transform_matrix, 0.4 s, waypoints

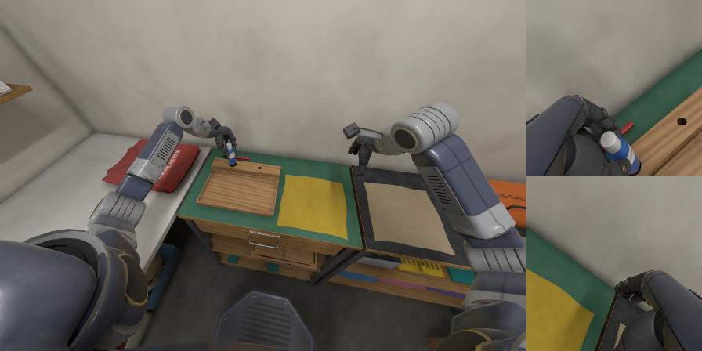R 527 -194 220, 0 0 -100, 100 0 0, 96, tips 15 -12 123, 21 106 124, 4 106 125, -13 107 122, -28 104 102. L 615 247 126, -7 -27 -96, -97 25 0, 22, tips 16 -28 124, 21 -65 126, 4 -64 126, -12 -59 122, -28 -60 109. Base. Camera 110 15 608, 63 12 -77, 18 -98 0
right matrix: 0.000 1.000 -0.002 0.527 1.000 0.000 0.000 -0.194 0.000 -0.002 -1.000 0.220; gripper: 0.096; thumb: 0.015 -0.012 0.123; index: 0.021 0.106 0.124; middle: 0.004 0.106 0.125; ring: -0.013 0.107 0.122; little: -0.028 0.104 0.102
left matrix: -0.242 -0.968 -0.066 0.615 -0.929 0.251 -0.273 0.247 0.280 -0.005 -0.960 0.126; gripper: 0.022; thumb: 0.016 -0.028 0.124; index: 0.021 -0.065 0.126; middle: 0.004 -0.064 0.126; ring: -0.012 -0.059 0.122; little: -0.028 -0.060 0.109
base: 0.000 0.000 0.000

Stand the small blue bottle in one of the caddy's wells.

right matrix: 0.000 1.000 -0.001 0.527 1.000 0.000 0.000 -0.194 0.000 -0.001 -1.000 0.220
left matrix: -0.241 -0.968 -0.067 0.615 -0.931 0.250 -0.265 0.248 0.273 -0.001 -0.962 0.123; gripper: 0.007; thumb: 0.017 -0.053 0.116; index: 0.020 -0.049 0.120; middle: 0.005 -0.054 0.122
